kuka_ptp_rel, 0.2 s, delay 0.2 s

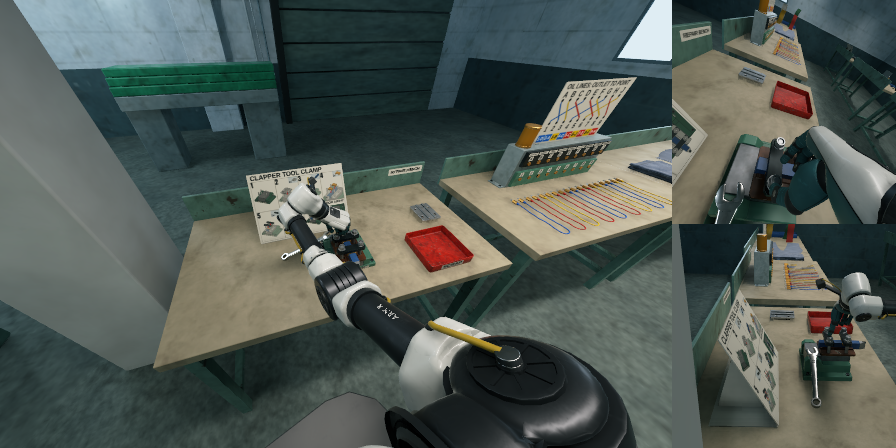R joints 50 3 45 -37 -101 116, 584 -386 1012, 20 -12 -97, -50 -86 0, 18, tips 15 24 124, 15 70 125, 7 43 74, -10 40 66, -21 39 60. Torso joints 456. Base. Camera 65 -49 1568, 64 -41 -65, -53 -85 0

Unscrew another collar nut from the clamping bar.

PTP_REL {A1 -0.01, A2 -0.15, A3 -1.54, A4 0.07, A5 1.18, A6 1.04}
GRIP(17.5)
